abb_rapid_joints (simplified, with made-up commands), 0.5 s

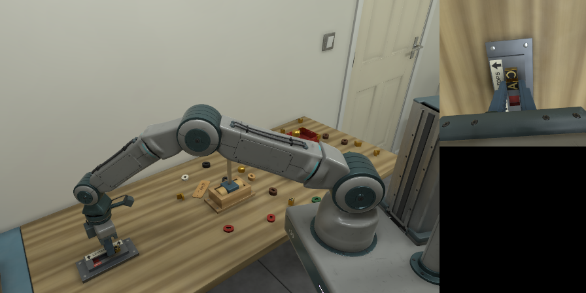R joints 16 64 0 63 0 54 -40, 697 -183 45, 0 0 -100, -41 91 0, 19. Torso joints 559. Base. Camera 469 542 769, -14 -85 -50, -98 19 -4
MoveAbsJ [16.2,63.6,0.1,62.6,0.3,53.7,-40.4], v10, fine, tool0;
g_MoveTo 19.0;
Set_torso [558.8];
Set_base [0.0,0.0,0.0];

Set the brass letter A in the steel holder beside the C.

MoveAbsJ [16.3,64.4,0.1,62.7,0.2,52.8,-40.5], v20, fine, tool0;
g_MoveTo 0.0;
